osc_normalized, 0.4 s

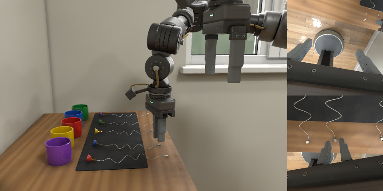R 544 -232 32, 0 0 -100, 26 -97 0, 21. L 458 -9 252, 0 0 -100, 0 -100 0, 110. Camera 654 467 312, -9 -97 -22, -100 9 0

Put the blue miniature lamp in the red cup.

[0.001, -0.002, -0.060, 0.000, 0.001, -0.047, 0.67, 0.000, -0.001, 0.000, 0.000, 0.000, 0.000, -1.00]
